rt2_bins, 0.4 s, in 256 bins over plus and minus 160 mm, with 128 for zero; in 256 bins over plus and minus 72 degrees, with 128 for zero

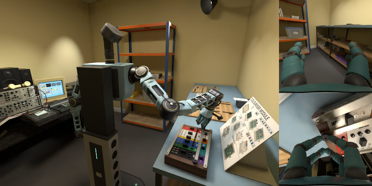R 193 -596 931, 11 24 -96, -91 41 0, 15, tips 18 -15 130, 19 16 131, -19 5 128, -19 -7 128. L 205 260 733, 83 -54 10, -55 -84 4, 112, tips 19 66 131, 19 -66 131, -19 -66 131, -19 66 131. Base. Camera -730 -601 1401, 86 42 -28, 44 -90 -2

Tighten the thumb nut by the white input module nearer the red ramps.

0 119 128 134 128 128 198 206 128 121 129 128 136 131 128 132 129 128 124 129 128 128 128 128 128 128 0 128 128 128 128 128 128 128 128 128 128 128 128 128 128 128
